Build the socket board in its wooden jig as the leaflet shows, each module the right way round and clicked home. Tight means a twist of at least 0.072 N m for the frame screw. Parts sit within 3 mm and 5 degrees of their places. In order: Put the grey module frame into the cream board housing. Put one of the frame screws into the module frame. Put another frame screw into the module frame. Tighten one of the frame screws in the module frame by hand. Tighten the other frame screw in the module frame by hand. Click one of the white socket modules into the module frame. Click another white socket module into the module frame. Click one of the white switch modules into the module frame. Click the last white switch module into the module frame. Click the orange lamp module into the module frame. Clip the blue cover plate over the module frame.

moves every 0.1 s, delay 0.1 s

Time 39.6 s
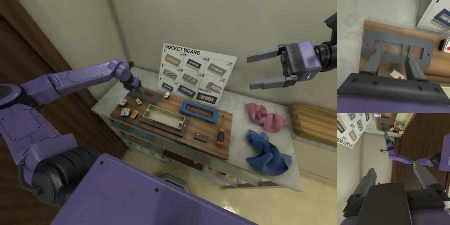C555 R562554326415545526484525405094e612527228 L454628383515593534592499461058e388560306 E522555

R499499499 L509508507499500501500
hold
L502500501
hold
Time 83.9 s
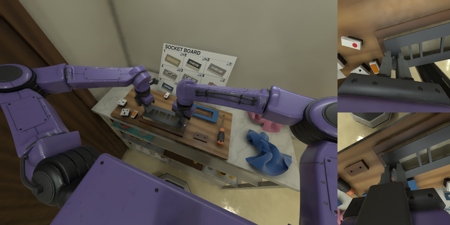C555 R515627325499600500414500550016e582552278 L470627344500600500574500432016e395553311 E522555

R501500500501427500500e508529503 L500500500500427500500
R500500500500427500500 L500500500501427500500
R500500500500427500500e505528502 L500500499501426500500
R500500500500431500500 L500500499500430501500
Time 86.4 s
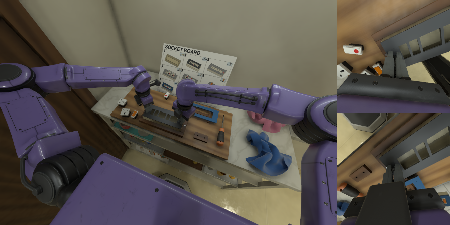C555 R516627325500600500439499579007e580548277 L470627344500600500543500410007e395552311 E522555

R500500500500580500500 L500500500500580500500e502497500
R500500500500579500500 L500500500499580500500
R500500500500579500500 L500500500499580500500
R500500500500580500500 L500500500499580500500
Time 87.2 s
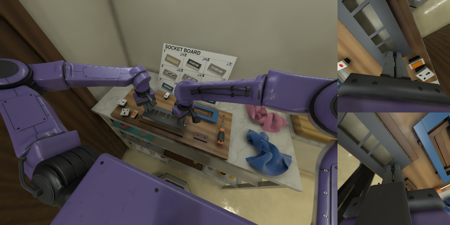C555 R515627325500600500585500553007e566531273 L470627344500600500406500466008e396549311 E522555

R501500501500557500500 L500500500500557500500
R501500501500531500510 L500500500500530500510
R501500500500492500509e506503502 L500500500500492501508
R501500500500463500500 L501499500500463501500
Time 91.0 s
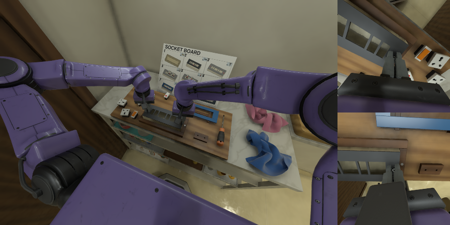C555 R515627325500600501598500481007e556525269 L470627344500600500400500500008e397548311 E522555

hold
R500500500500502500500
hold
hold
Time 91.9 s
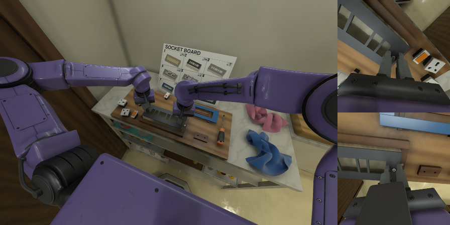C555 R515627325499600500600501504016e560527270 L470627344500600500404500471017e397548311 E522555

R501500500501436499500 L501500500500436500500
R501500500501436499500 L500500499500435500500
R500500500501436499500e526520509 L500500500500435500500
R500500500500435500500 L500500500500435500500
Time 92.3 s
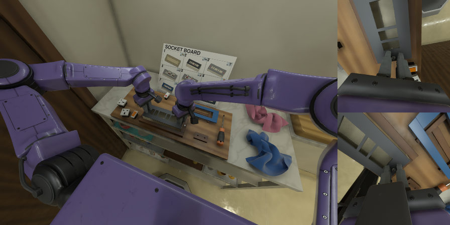C555 R515627325499600501581500559016e566530272 L470627344500600500436500423017e396549311 E522555

R500500500500435500500 L500500500500435500500
R501500500501438500500 L500500500500438500500
R500500500501454500500 L500499500500454500500
L500499499500472500500
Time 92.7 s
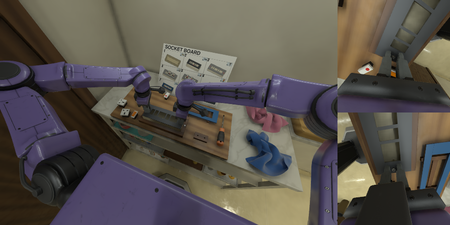C555 R515627325499600500526500596016e573537275 L470628344500600500498500400017e396550311 E522555

hold
hold
hold
hold
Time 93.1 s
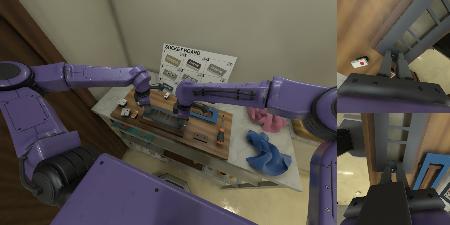C555 R515627325499600501511499599016e575539275 L470627344500600500515500401017e396551311 E522555

hold
L500500501
R500500500500504500484 L500500501500504500500
R500500500500523500500e495494498 L500500501500523500500
R500500500500545500500 L500500501500546500500
R500500500499564500500 L500500501500565500500
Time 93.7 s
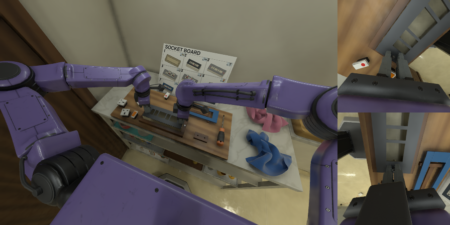C555 R515627325499600501521499598007e574538275 L470627344500600500505500400017e396551311 E522555

R500500500499574500500e475477491 L500500501500574500500
R500500500499578501500 L500500500500578500500
R500500500500579500500 L500500500500579500500
R501500500500579500500e469478488 L500500500500579500500
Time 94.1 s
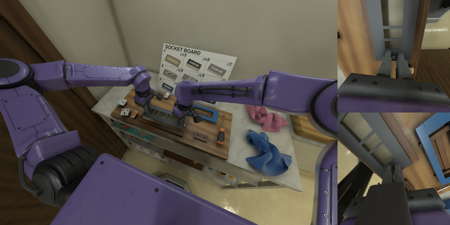C555 R515627325499600500582500558008e568532273 L470627344500600500435500424017e397549311 E522555

R501500500500576500500 L500500500500575500500
R501500501500557500500 L500500500500556500500
R501500501500530500510 L500500500500530500500
R501500501500491500509 L500500500500492500500
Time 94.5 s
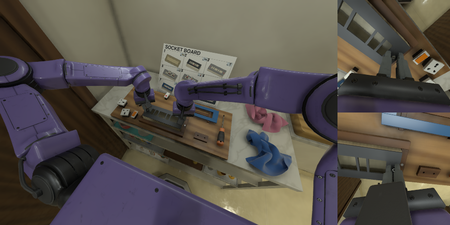C555 R516627325500600501599500485016e557526269 L470627344500600500401500490017e398547311 E522555

R500500500500462500500 L500500500500463500500
R500500500500459500500e520510507 L500500500500459500500
L500500499500471500500
hold
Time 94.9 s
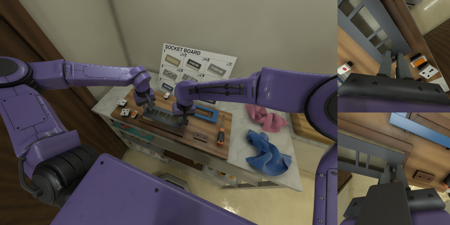C555 R515628325500600500599500515016e560527270 L470628344500600500408500461017e397548311 E522555

hold
hold
hold
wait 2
R500499500500500500484
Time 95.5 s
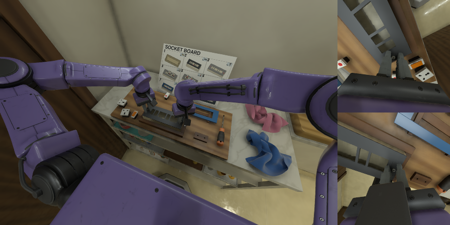C555 R515628325500600500598500522016e562528271 L470628344500600500411500455017e397548311 E522555

hold
hold
hold
R500500500500505501500
R500500499500514501500
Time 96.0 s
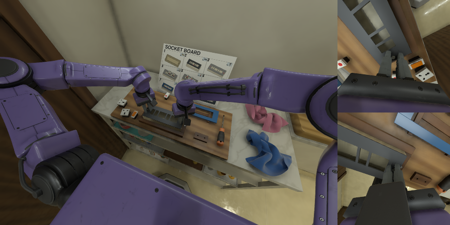C555 R515628325500600500598500522007e562528271 L470628344500600500411500455017e397548311 E522555

R500500499500523501500
R500500500500498500500
hold
hold
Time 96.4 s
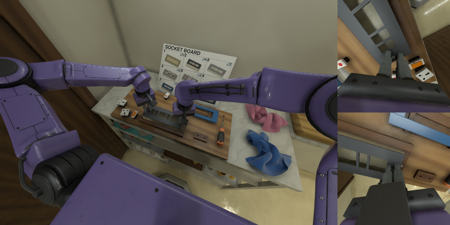C555 R515628325499600500599501511007e561528271 L470628344500600500411500455017e397548311 E522555

hold
hold
R500500500500499500513 L500500500500500500504
hold
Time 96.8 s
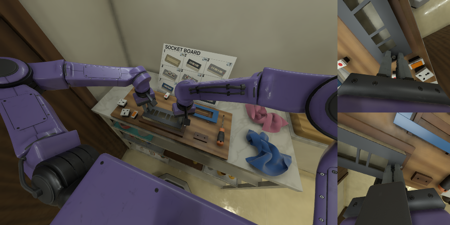C555 R515628325499600500598501519007e562528271 L470628344500600500411500455017e397548311 E522555

hold
hold
R500499499 L500499500
R501496499 L500497500
R503492498500499500500 L497493500500498501500
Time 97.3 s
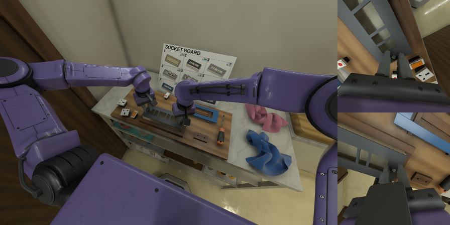C555 R515627325499600500598501520020e562528271 L470627344500600500411500455021e397548311 E522555

R513481494501494502500 L486488500501488503500
R526470488502487504500e541484480 L471485500502476507500
R545459480505478508500e568481465 L450487500504458512500
R560454473507470510500e589486452 L434492500507445516500
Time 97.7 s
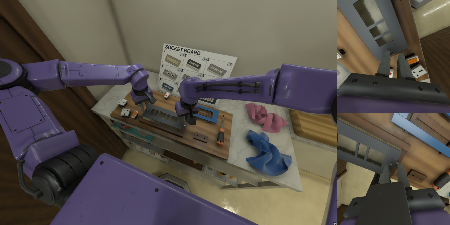C555 R520622323497600501596502527020e566525268 L465624344496600501418498443021e395548308 E522555

R571453468509464511500e600496438 L424502501510437518500
R576457465510461511540e602511429 L424511501513437519536e473530477
R578467464512461511540e598527424 L439515500512449516500e480533482
R578479464513461510540e589542421 L456515500509463512500e485530489
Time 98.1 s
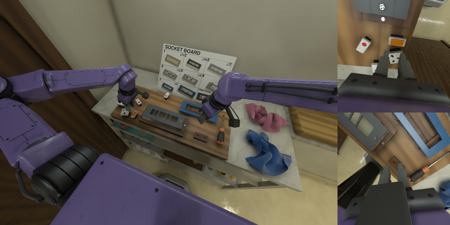C555 R540608315484598508580508559035e594522252 L443625345479598503467495406041e386553301 E522555

R576491465514462509540e576554421 L475510500506479507500
R572499467514465508534e560559425
R557504473512472506500e541552440
R539505481508481504500
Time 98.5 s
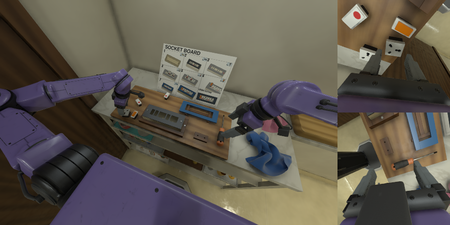C555 R565604303468594514547503588094e622541223 L435628345471596503491500400057e382562298 E522555

R521504489504489502500
hold
hold
L500500500
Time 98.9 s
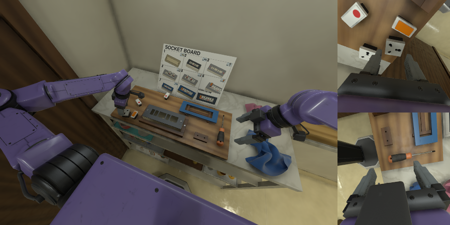C555 R570605300465593515539500592094e625546217 L435628345470595503492500400057e382562298 E522555

hold
hold
L500502500
L499505500
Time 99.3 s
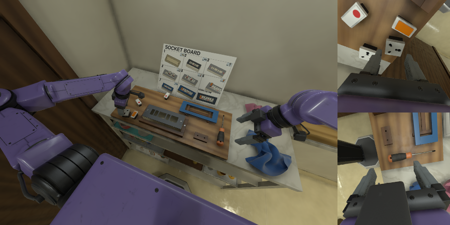C555 R570605300465593514539500592094e625546217 L435628345470595503492500400057e382562298 E522555

L499511500500499501500
L500516500
L500517500
L500514500
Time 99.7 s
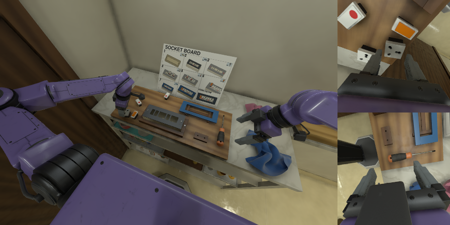C555 R570605300465593514539500592094e625546217 L434631345469595503492500400057e383562299 E522555

L500508500
hold
hold
hold
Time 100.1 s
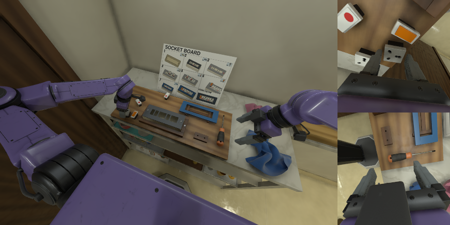C555 R570605300465593514539500592094e625546217 L434634345469595502492500400057e383561300 E522555

L500500500500500500475
hold
L500500500
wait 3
L501493500
L502483500500498500500
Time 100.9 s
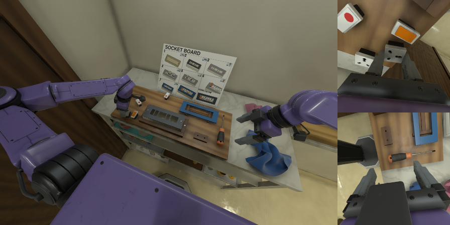C555 R570605300465593514539500592094e625546217 L434634345469595502492500400044e383561300 E522555

L510464497500489500500
L519449494500477500500
L534447489500460500500
L547457485499447500500
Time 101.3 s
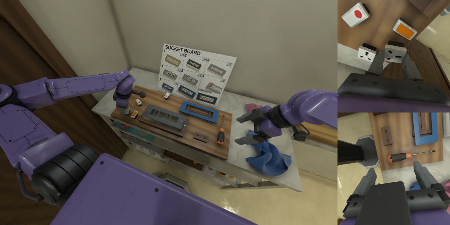C555 R570605300465593514539500592094e625546217 L438624345469595499505501400044e386555301 E522555

L557473483499437500500
L562487482499432500500
L564495483500430499500
L564499483500430499500
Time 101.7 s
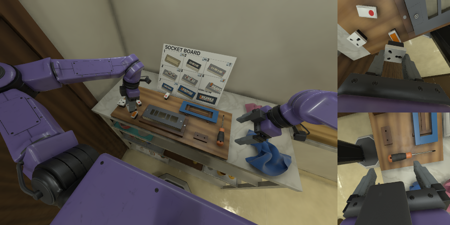C555 R570605300465593514539500592094e625546217 L453615340475595481563501423044e396548310 E522555

L565500483500429499500
L565500484500429499500
L566500485500429499500
L565500487500429499500
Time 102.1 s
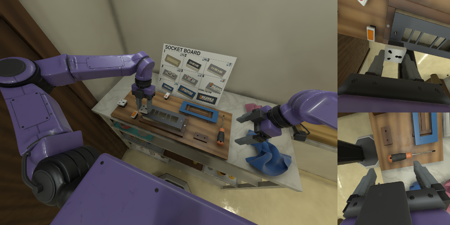C555 R570605300465593514539500592094e625546217 L471615335492595471597501476044e401550315 E522555

L565500488499428499500
L564500489500429498500
L563502489500430498500
L559504490500435498500
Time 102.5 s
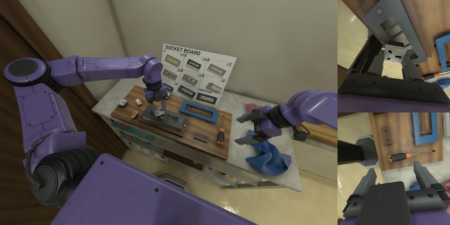C555 R570605300465593514539500592094e625546217 L490615331513596474588501547044e404552318 E522555

L547511492499448498500
L532516495499464498500
L518515497499479499500
L508510499500490499500
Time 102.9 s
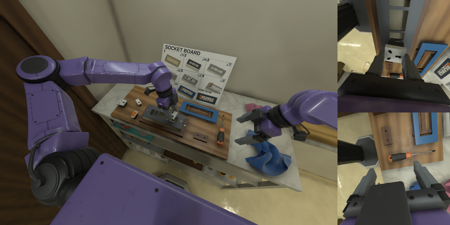C555 R570605300465593514539500592094e625546217 L505617329526595486547500589044e409553321 E522555

hold
hold
hold
hold
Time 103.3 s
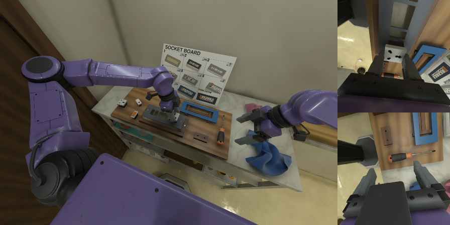C555 R570605300465593514539500592094e625546217 L507620328528595488539500592044e410553322 E522555

L500501500
L500503501500499500500
L500505501
L500507500
L500507500
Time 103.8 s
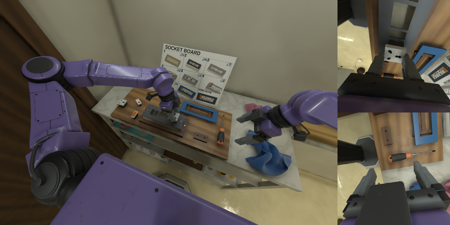C555 R570605300465593514539500592094e625546217 L507621329528595488538500592044e410554322 E522555

L500508500
L500508500
L500508500
L500508500
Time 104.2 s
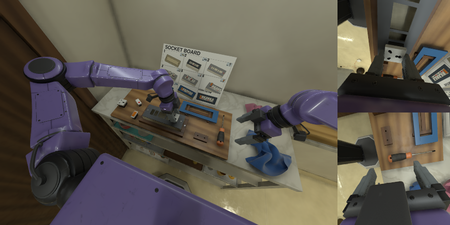C555 R570605300465593514539500592094e625546217 L508623329528595488538500593044e411554322 E522555

L500508500
L500508500
L500508500
L500508500
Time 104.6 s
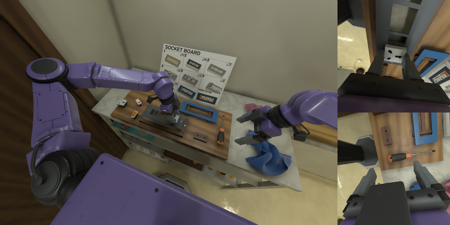C555 R570605300465593514539500592094e625546217 L508625329528595488538500593044e411555323 E522555

L500508500
L500511500
L500513500
L500500501500500500500
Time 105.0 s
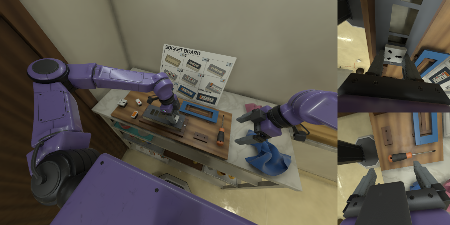C555 R570605300465593514539500592094e625546218 L508626329529595489538499593044e411556324 E522555

hold
hold
L500500501500500500500
L500500500
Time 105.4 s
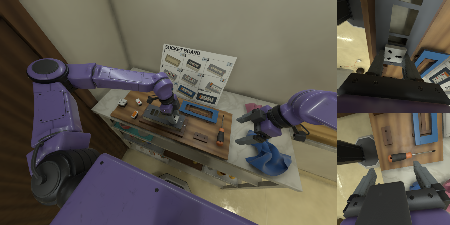C555 R570605300465593514539500592094e625546217 L508626329529595488538500593044e411556323 E522555

hold
L500500499500500500510
L500500499500500500508
hold
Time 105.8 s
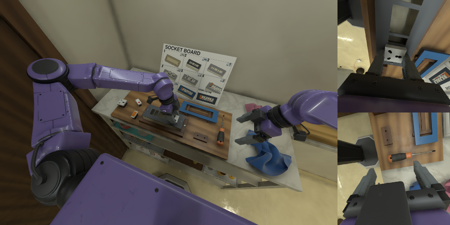C555 R570605300465593514539500592094e625546217 L508626329529595488538500593054e411556323 E522555

hold
L500499500
L499493500
L498486501500501500500
L487484505504506500500
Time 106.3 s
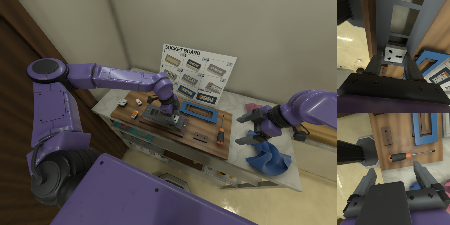C555 R570605300465593514539500592094e625546217 L508626329529595488538500593052e411555323 E522555

L473486512508513500500
L451492522515525501500
L431496531520534503504
L416499537524542505500
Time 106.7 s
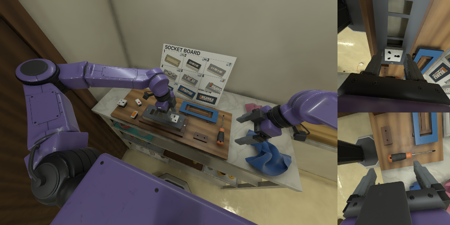C555 R570605300465593514539500592094e625546217 L499621333527596493551492586052e401555317 E522555

L409500540525546507500
L406501541525547509500
L406501541525548511500
L406501541524548513500
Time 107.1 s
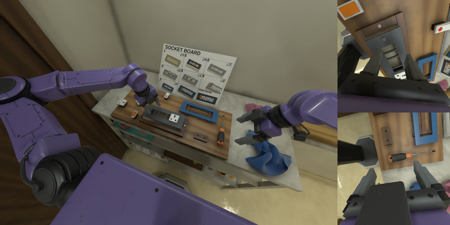C555 R570605300465593514539500592094e625546217 L476621344523597505581478555056e388561305 E522555

L406501541524548516500
L407503540522546517500
L410506539521544518500e485534456
L426514532516536516500e491524467
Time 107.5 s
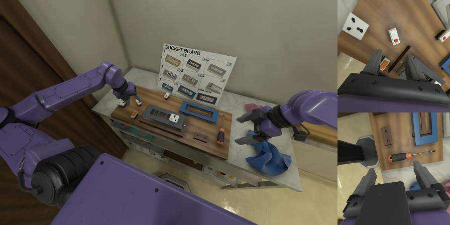C555 R570605300465593514539500592094e625546217 L448621356517596521598482504056e377576289 E522555

L446523523512526513500e494515475
L468522513507515509500
L484516506
hold
